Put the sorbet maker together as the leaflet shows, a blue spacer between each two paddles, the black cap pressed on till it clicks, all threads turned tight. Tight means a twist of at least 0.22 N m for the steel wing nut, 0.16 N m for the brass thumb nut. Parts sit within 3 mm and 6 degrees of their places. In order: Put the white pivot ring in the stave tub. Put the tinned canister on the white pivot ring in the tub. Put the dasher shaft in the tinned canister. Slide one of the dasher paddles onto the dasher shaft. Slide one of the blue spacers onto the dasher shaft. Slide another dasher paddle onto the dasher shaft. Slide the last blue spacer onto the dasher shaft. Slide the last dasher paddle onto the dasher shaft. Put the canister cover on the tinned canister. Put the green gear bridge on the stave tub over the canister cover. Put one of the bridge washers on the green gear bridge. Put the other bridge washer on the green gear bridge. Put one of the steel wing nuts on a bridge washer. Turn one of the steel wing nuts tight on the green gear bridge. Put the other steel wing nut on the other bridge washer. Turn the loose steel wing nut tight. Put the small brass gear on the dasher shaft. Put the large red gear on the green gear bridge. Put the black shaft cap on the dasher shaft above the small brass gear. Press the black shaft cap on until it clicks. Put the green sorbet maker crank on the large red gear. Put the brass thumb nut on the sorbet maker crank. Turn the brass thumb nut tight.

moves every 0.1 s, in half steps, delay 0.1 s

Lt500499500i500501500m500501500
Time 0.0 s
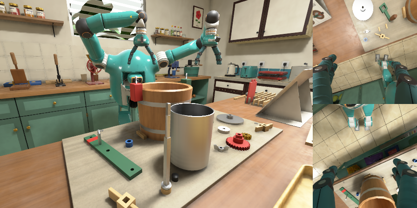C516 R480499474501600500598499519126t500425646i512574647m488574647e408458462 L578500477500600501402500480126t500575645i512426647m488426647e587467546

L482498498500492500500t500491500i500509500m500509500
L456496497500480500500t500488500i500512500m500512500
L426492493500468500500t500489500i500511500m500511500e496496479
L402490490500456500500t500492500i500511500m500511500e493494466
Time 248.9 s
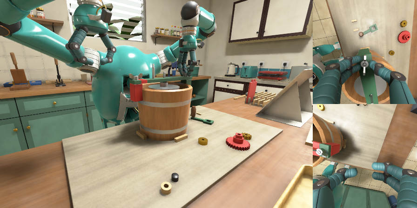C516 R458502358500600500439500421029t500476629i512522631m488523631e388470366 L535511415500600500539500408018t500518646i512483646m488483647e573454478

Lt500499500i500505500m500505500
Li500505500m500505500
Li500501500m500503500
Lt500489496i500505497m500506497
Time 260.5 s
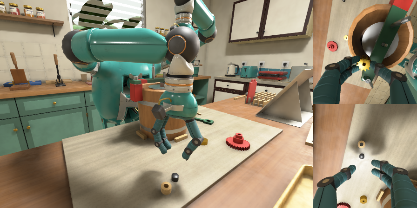C516 R514553327500600501419499559032t500472645i512521646m488522646e447491362 L524503399501600500421501561021t500519645i512482647m488482646e566464458

Rt500501501i500504501m500504501 L443492517502506500500
L469502510
hold
hold
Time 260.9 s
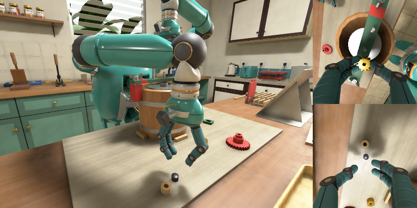C516 R516555325500600500422499563032t500475645i512524646m488524646e452493364 L514501402501600500423500564021t500519645i512482647m488482646e562460455

hold
hold
hold
L492504490500498500500
L485508483500494500500
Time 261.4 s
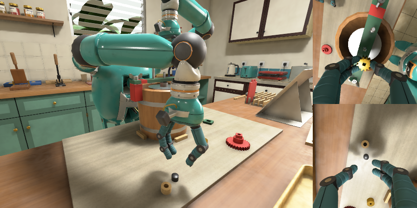C516 R516555325500600500422500562033t500474646i512524647m488525647e452493364 L514501402500600501423500564021t500519645i512482647m488482646e562461455

L482510480500492498500
L484508480502494498500
L488506487502496498500
L495504493
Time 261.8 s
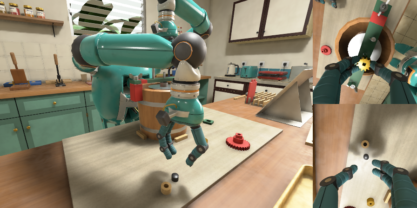C516 R516555325500600500422500562033t500474646i512524647m488525647e452493364 L510502398501600501420500560021t500519645i512482647m488482646e558461451

L498506498
L498510498
L500512500
L500512500
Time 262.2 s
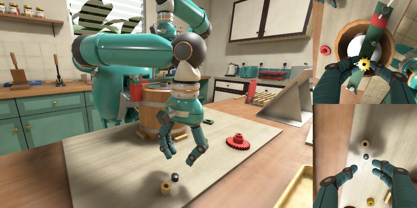C516 R516555326500600500422500562033t500474646i512524647m488525647e452493364 L510504397501600502420500559021t500519645i512482647m488482646e557462450

L500512500
L500510500
L500506500
hold
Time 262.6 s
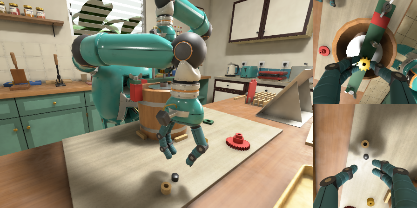C516 R516555326500600500422500562033t500474646i512524647m488525647e452493364 L510507397501600502420500559021t500519645i512482647m488482646e558463450

hold
hold
L500510500
L500520500
R500500500500502500500 L500522500
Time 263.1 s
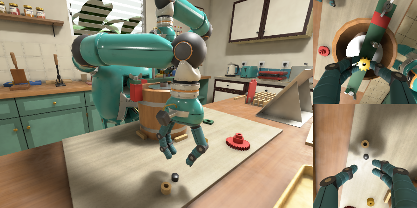C516 R516555326500600500422500562033t500474646i512524647m488525647e452493364 L510508397501600502420500559021t500519645i512482647m488482646e558463450

L500516500
L500510500
hold
hold
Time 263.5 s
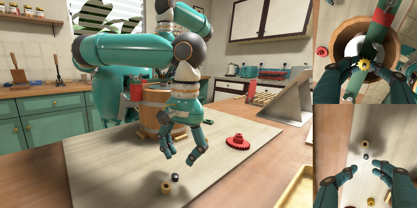C516 R516555326500600500422500563033t500474646i512524647m488525647e452493364 L510511397501600502420500559021t500519645i512482646m488482646e559465449

Lt500491497i500508497m500506498
L500500500t500497499i500503499m500502499
L500498500t500501500i500499500m500499500
Lt500502500i500498500m500498500
L500496500t500503500i500497500m500497500
L500492500t500504500i500496500m500496500
L500468500t500511500i500488500m500489500
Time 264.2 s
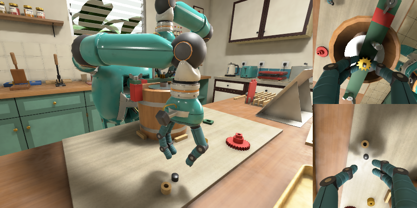C516 R516555326500600500422500563033t500474646i512524647m488525647e452493364 L510511397501600502420500559027t500523645i512479646m488479646e559465449

L505446497500498500500e488472508
L525442487i500492500e492474511
L552456476500496500500e500486510
L579494465500492500500
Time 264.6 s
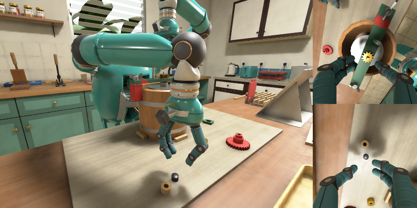C516 R516554326500600500422500563033t500474646i512524647m488525647e452493364 L513500395501600502419500558047t500533645i512468646m488469646e557461450

L592530457498492500500
L599552453498492500500
L597556454498492500500
L597556454500492500500
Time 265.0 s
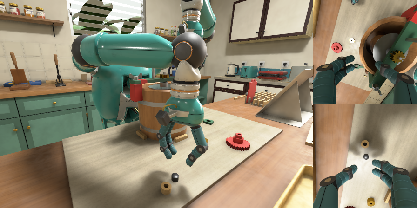C516 R516555326500600500422500563033t500474646i512524647m488525647e452493364 L533507386500600501415500553048t500533645i512468646m488468646e561465451

L597556454498492500500
L595556456498492500500
L597558456498492500500
L592562457498492500500
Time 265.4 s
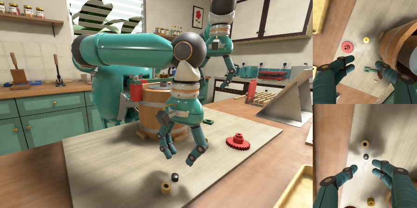C516 R516555326500600500422500563033t500474646i512524647m488525647e452493364 L554519376500600501412499548048t500533645i512468646m488468646e563474449

L586572458498492498500
L573584464498492498500
L557594471498494498500
L534590482498496500500
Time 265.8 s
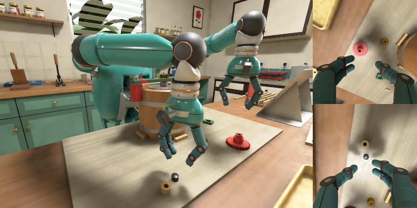C516 R516555325500600500422500563033t500474646i512524647m488525647e452493364 L571535368500600501410499543048t500533645i512468646m488468646e559484442

L514576491
L505544497
hold
hold
